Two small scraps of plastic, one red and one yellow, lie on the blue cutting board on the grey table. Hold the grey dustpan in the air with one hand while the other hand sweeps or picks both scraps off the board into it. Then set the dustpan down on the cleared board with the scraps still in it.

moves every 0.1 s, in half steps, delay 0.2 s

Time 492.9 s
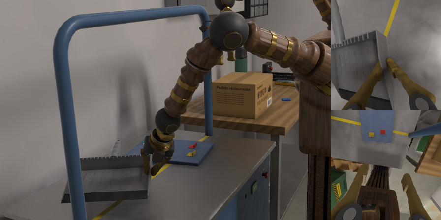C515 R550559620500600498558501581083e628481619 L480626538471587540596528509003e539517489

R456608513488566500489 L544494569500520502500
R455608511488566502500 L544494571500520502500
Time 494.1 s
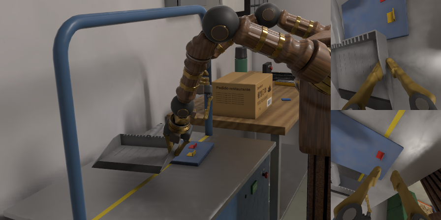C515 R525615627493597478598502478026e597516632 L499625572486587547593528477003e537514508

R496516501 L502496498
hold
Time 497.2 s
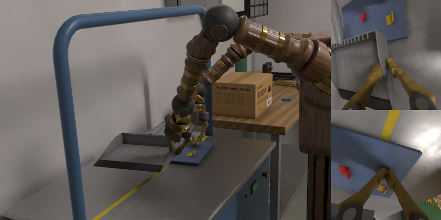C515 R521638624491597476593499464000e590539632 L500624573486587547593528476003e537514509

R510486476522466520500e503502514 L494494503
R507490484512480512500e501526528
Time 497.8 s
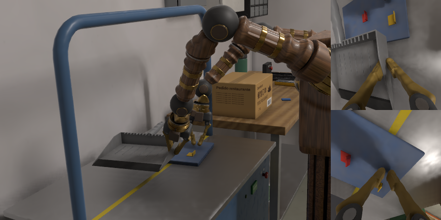C515 R521637621485598485597512481006e591534634 L499624574486587547593528476003e537514510

Re506564544
R504492491510486508511e503546528 L500496498
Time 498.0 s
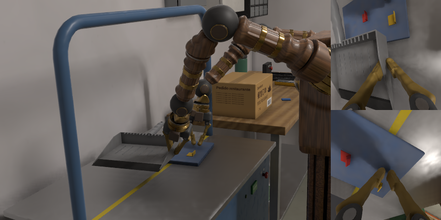C515 R521637621485598485597512481006e592535638 L499624574486587547593528476003e537514510

R507482474527458525500e499498494 L493496503
R509478464535442532500e495476473 L489496504
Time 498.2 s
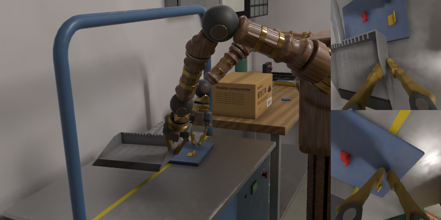C515 R522637621485598485597512481006e593538644 L499624574486587547593528476003e537514510

R508480470527456525500e495494485 L491494504
Re499530515
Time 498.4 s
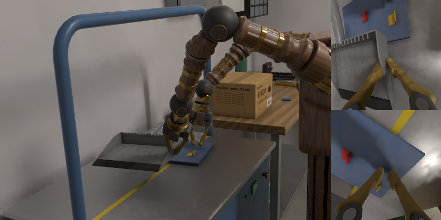C515 R522636620482598488598517490017e593536643 L498624574486587547593528476003e537514510

Re501554536
R505492493507486507511e499546529 L500494500
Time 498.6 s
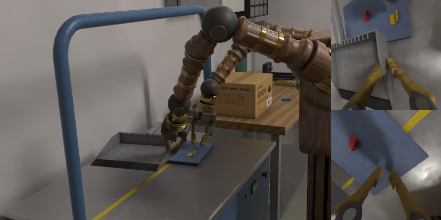C515 R522634617474596494596526508017e593531640 L497624574486587547593528476003e537514511

R507482474527460521500e498510498 L492494502
R512474457547434532519e491474453 L487494505
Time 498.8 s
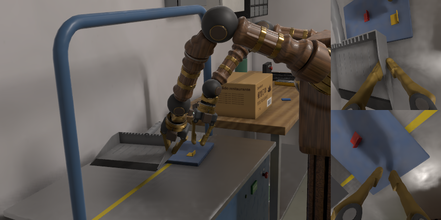C515 R522634616473596495596527511017e594533642 L497624575486587547593528476003e537514511

R516468446565420532500e487472431 L481494508
R516466444579418528511e485498444 L481494508
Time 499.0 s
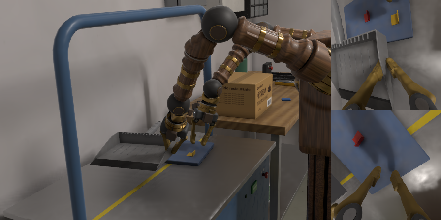C515 R522633616469595498593530520028e594532643 L496624575486587547593528476003e537514511

R514466444584418525500e484530468 L485496507
R511466449582424523506e483548487 L489494506
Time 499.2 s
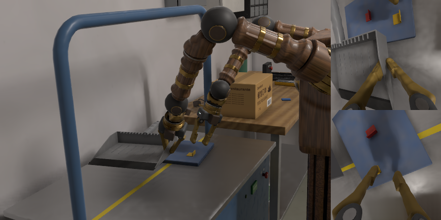C515 R523631611459591506582534546038e594527636 L495623576486587547593528476003e537515513

R510470455569438519500e484552493
R508476468552456515500e487548498
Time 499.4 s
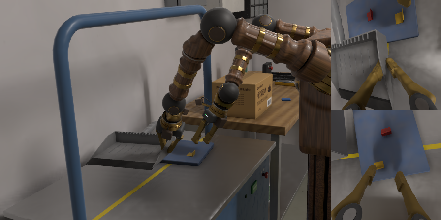C515 R524628606450585517565524572049e593527633 L493623577486587547593528476003e537515513

R504486481528476509500
hold
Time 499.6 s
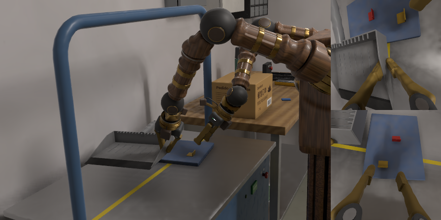C515 R525625601439576524544507589054e591531631 L492623577486587547593528476003e536516514

hold
R504498499
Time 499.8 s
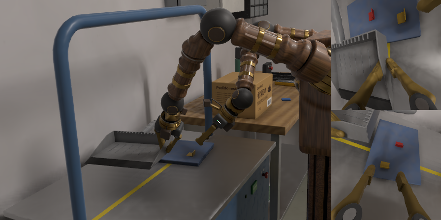C515 R525624600436572526538501592054e591532631 L492623577486587547593528476003e536516514

hold
hold
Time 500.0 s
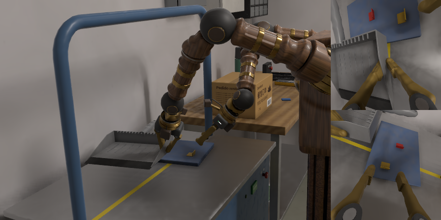C515 R525624600435572526538500593054e591532631 L492623577486587547593528476003e536516514

hold
hold
hold
R506498499
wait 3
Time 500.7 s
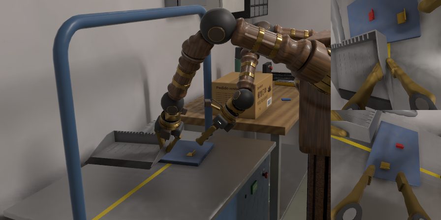C515 R525624600435572526538500593054e591532631 L492623577486587547593528476003e536516514

R493512503
R481526510
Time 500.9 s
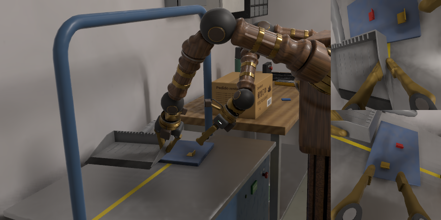C515 R525624600435572526538500593054e591532631 L492623577486587547593528476003e536516514

R468542514e491572516
R462550515e491586518
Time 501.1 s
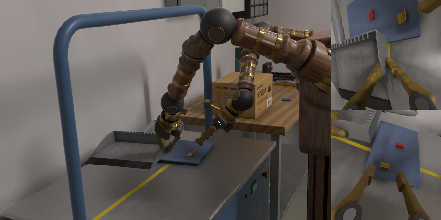C515 R524625601435572526538500593054e591532631 L492623577486587547593528476003e536516514

R465550517e492584512
R472544514
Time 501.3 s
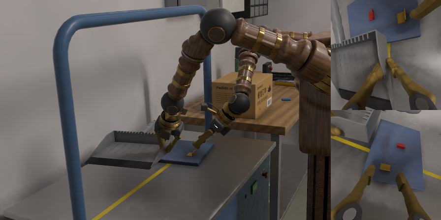C515 R521629602436572526538500593054e590536632 L492623577486587547593528476003e536516514

R481532510
R489522506
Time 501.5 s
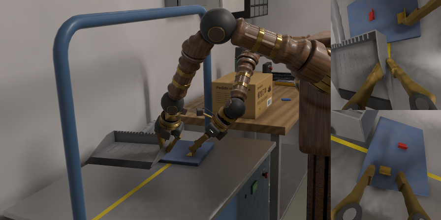C515 R518634603436572526538500592054e590542633 L492623577486587547593528476003e536516514

R496512503
hold
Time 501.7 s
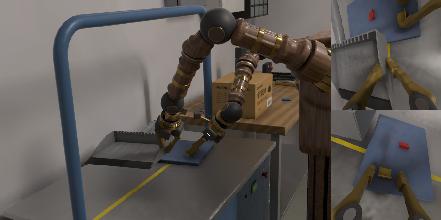C515 R515637604436572526538500593054e589547633 L492623577486587547593528476003e536516514

hold
R504498497502500500477
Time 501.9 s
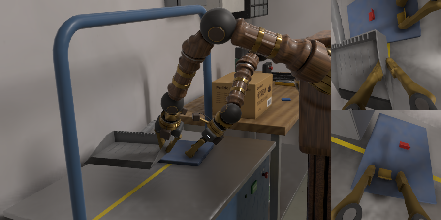C515 R515638604435572526538500593054e589547632 L492623577486587547593528476003e536516514

hold
R504498499
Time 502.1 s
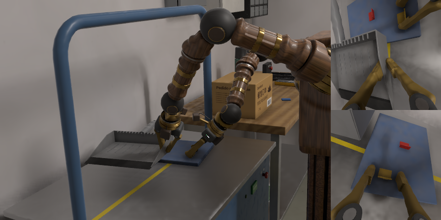C515 R515638604435572526538500593054e589547632 L492623577486587547593528476003e536516514

hold
hold
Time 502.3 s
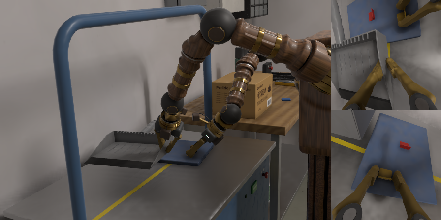C515 R515638604436572527538500593033e589547632 L492623577486587547593528476003e536516514

hold
hold
R504470499500498498500
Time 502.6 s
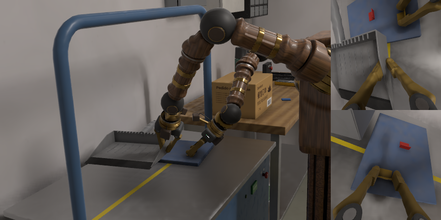C515 R515638604436572527538500593033e589547632 L492623577486587547593528476003e536516514

R504440499499496496500
R504406497497494493500
R506388497498492490500e515432526 L506496501500502502500
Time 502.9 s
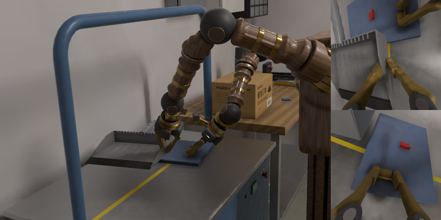C515 R515635605436572526537499593033e590544633 L492623577486587547593528476003e536516514

R504376501498492488500e520430531 L522496510501510504500
R500378508498490488500 L541496525501520504500
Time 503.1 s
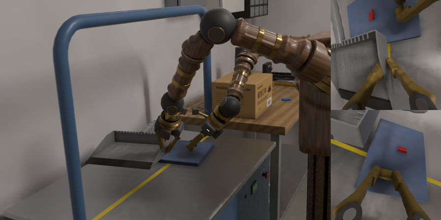C515 R515630604437573525536499593033e590540634 L492623577486587547593528476003e536516514

R483392530495488487500 L565496540500528502500
R467412553495484483500 L581496550500536502500
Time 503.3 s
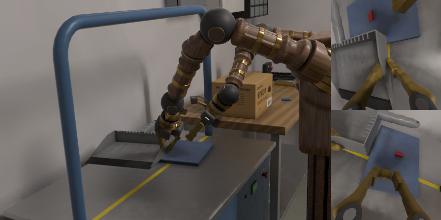C515 R515619604438575523534499594033e592532636 L493623578487587547593528475003e536516514

R452446578494482481500e510524551 L588498556502540502500
R444480588494480481500e498560545 L593498558502542502500
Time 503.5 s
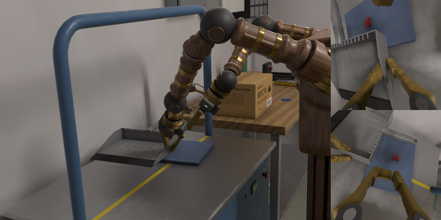C515 R514610606441578520530499595033e595526639 L497623581490587548590528468003e537515515

R449526583495482483500e488592533 L593496560502542502500
R460560569495482485500e481610516 L591496558500540502500
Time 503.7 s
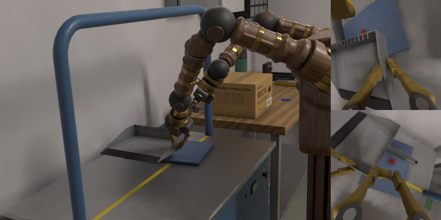C515 R510603612444582516526499597033e597524643 L505623586496587549586528457003e537515517

R480588543498486488500 L577496548500534502500
R496598519498490492500 L560498535500526500500
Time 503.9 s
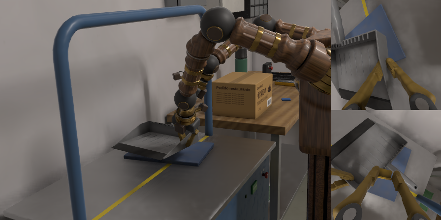C515 R504604620449585511520499598033e597529647 L512623591502587550580528447003e537515520

R505578503499494496500 L536496519502516500500
R507550497500496498517 L520496508
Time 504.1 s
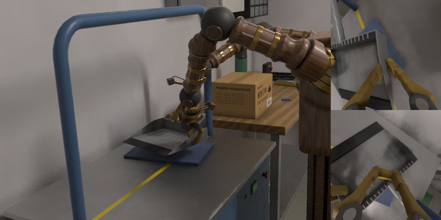C515 R501611625452587508516500599033e596536649 L519623596507587548573528438003e538514524

R507522497
L504496499
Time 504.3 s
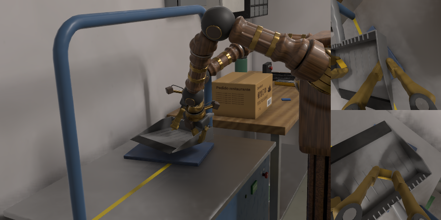C515 R501620626454588506513500599033e595541648 L523623598511587548569528433003e538515526

hold
hold
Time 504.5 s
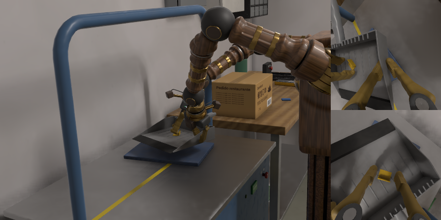C515 R501622626454589505512500599050e594543648 L524623599512587548569528433003e538515526

hold
R506474499503502504500
R506450499503504506500 L499496496
